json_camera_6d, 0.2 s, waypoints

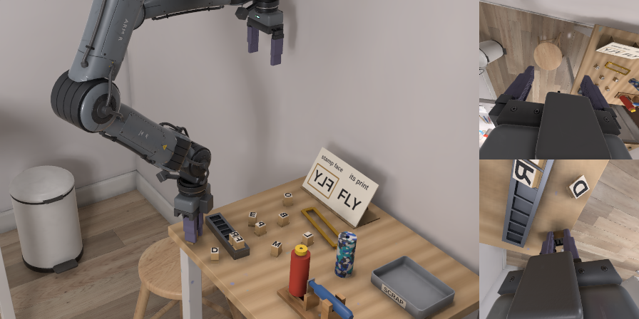R -109 176 1582, -1 86 51, -41 46 -79, 19. L 66 -283 1779, -1 86 51, 55 43 -71, 94. Base. Camera 1789, 1 -86 -51
{"right": {"position": [-0.109, 0.176, 1.582], "rotation": [0.911, 0.219, -0.350, -0.413, 0.461, -0.785], "gripper": 0.019}, "left": {"position": [0.066, -0.283, 1.779], "rotation": [0.833, -0.275, 0.481, 0.553, 0.433, -0.712], "gripper": 0.094}, "base": [0.000, 0.000, 0.000]}

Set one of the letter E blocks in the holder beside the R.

{"right": {"position": [-0.109, 0.174, 1.581], "rotation": [0.906, 0.225, -0.359, -0.423, 0.460, -0.781], "gripper": 0.014}, "left": {"position": [0.066, -0.283, 1.779], "rotation": [0.833, -0.275, 0.481, 0.553, 0.433, -0.712], "gripper": 0.094}, "base": [-0.001, 0.000, 0.000]}
